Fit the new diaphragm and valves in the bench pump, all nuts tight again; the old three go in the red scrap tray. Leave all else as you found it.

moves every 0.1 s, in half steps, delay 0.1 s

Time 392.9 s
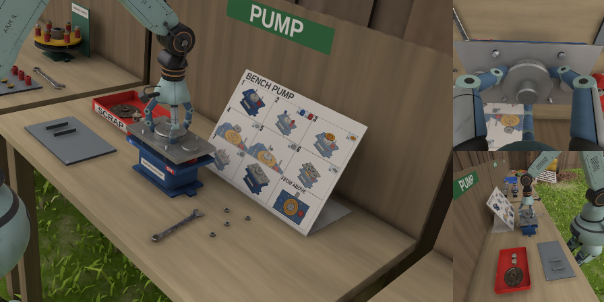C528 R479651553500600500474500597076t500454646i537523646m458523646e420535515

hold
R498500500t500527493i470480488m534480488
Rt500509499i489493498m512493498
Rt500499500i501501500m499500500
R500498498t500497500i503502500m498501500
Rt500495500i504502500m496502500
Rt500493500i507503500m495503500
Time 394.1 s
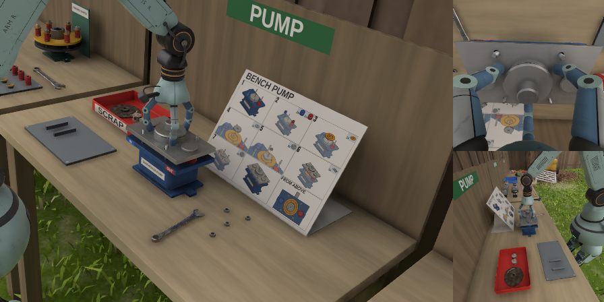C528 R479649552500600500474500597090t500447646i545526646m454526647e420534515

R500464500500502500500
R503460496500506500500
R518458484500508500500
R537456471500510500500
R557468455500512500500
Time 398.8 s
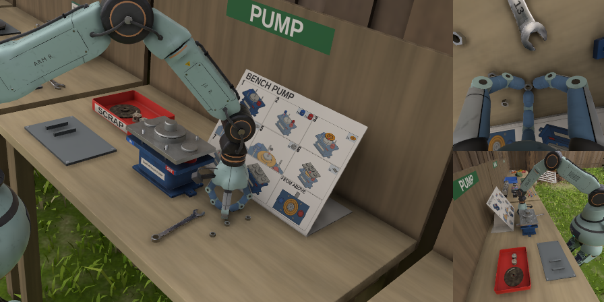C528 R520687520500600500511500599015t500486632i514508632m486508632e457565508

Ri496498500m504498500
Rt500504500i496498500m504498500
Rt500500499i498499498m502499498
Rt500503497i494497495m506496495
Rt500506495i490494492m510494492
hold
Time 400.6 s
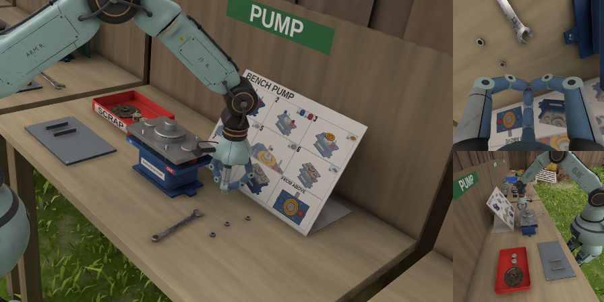C528 R519665522500600500525500597008t500488631i511506631m489506631e446551507

R469408542500514500500
R461422559500516502500
R452440570500516502500
R445464579500514502500
R442482584500514500500
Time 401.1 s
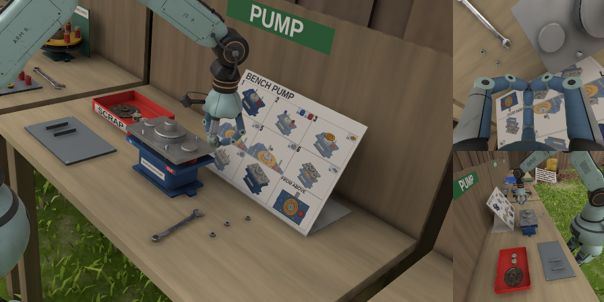C528 R506644539500600500540500592008t500488631i511506631m489506631e433541512

R447504577500514500500
R457522562502514502500
R474532537502514502500
R490532517500512500500
R497520504
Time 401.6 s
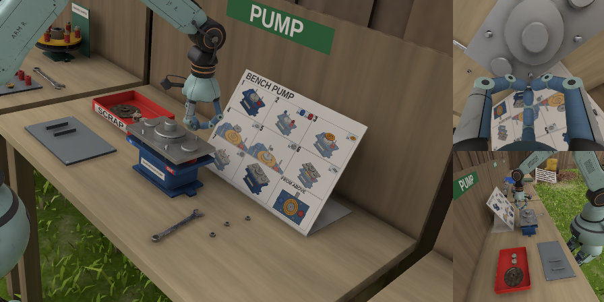C528 R497648552501600500551500586008t500488631i511506631m489506631e430541517

hold
hold
hold
R502508500t500505497i493495495m507496495
R502516500t500504498i494496496m506497496
R502516502502500502500i495497497
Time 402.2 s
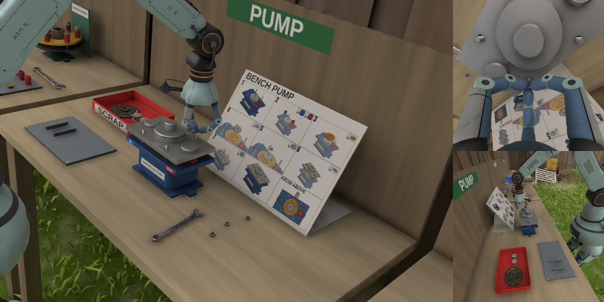C528 R497651552500600500552500585008t500488631i511506631m489506631e431542518

R502510502t500503498m505497497
R500504502500500500500i496497497m505498497
R496502502m504498497
R496502500
R496502498i496498497
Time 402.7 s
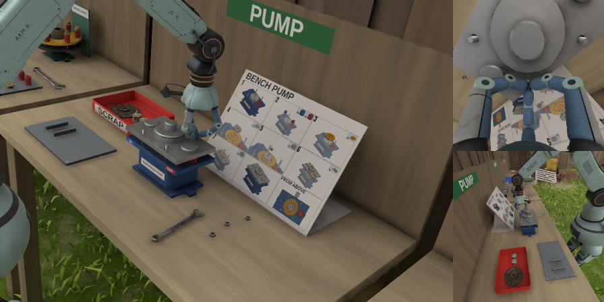C528 R496653553500600500552500585008t500488632i511506631m489506631e432542518

R498502496m504498498
R502502496t500502499i496498498
hold
R504502498
R504502500
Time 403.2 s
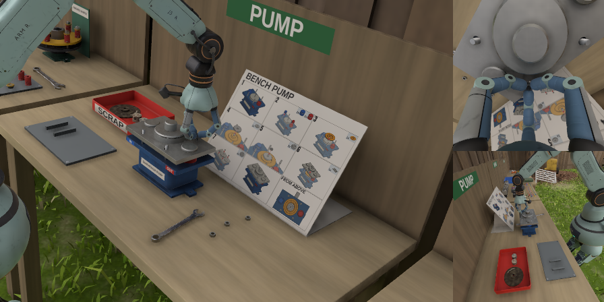C528 R496653552500600500552500585009t500488632i511506632m489506632e432542518

R504502502
R502502504
R500502504
R498504502
R496504498t500503499i496498498m505497497
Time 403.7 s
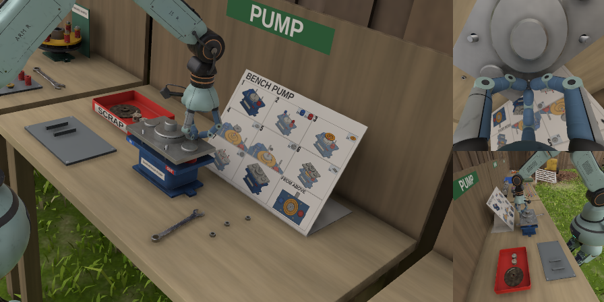C528 R497653552500600500552500585008t500489631i511505631m489506632e432543518

R496500498
R496494498
R496488500i496497497
R498484500m506496496
Rt500502499i496498498m506496496
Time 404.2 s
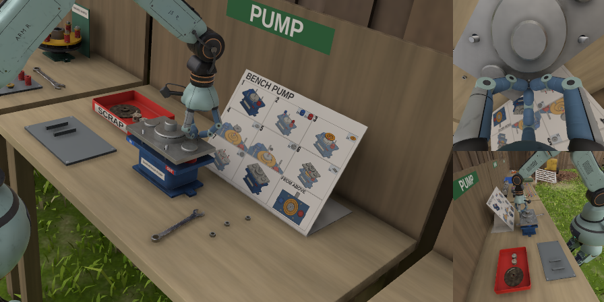C528 R496651552500600500552500585001t500491631i507504630m492504630e431542518

hold
R500500500t500502502i499500503m501499503
Rt500503502i498500503m502499503
R500496498t500492501i507505502m493505502
R503482496500492500500t500489500i509505500m491505500
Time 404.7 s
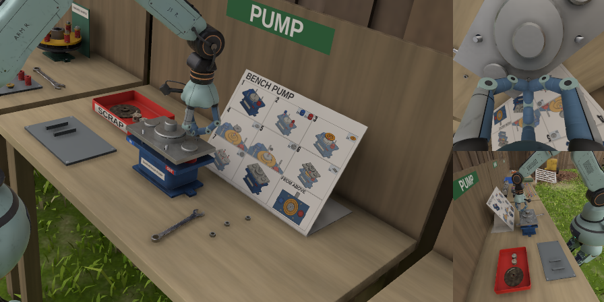C528 R496651552500600500552500585000t500492633i507504633m493504633e431542517

R511466489500482500500
R528462468500476500500i505503500m495503500
R548468448500474500500t500499500
R562484432500474500500
R570498425498474500500
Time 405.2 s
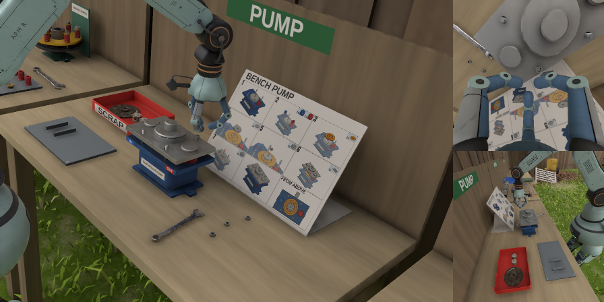C528 R504643544500600501535499594021t500481633i516509632m484509633e433542513

R571510425498474500500
R571518425500474498500
R570532427500474498500
R562546432500474498500
R555562441498472498500
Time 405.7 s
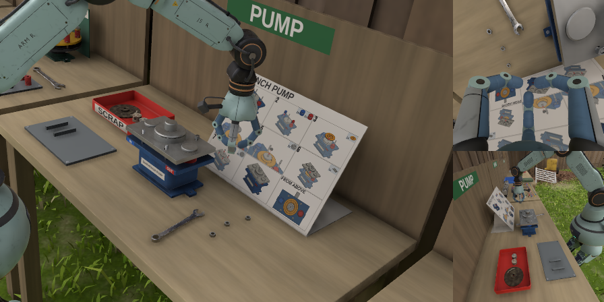C528 R524648524500600501511499599021t500481633i516509633m484509633e447552506

R546576450498472498500
R534586466500474498500
R523588477500474500500
R513576488500474500500
R505558495500476498500
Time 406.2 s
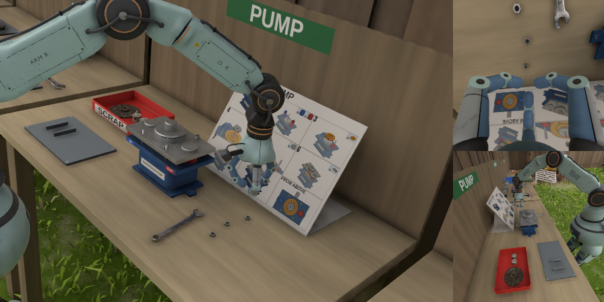C528 R534671514499600500483499599022t500481633i516509633m484509633e459566503

R500532500500484498500
hold
hold
hold
R500522500
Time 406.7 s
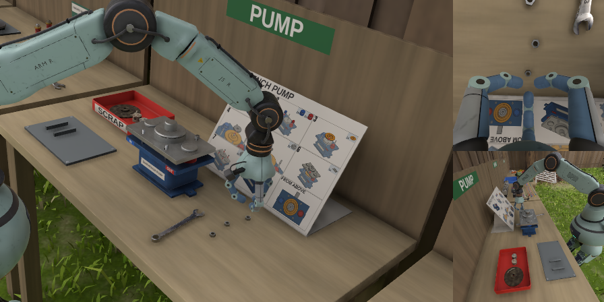C528 R534675514500600500476500597022t500481633i516509633m484509633e460567504

R500542500
R500546500
R500538500
R500526500
R500518498
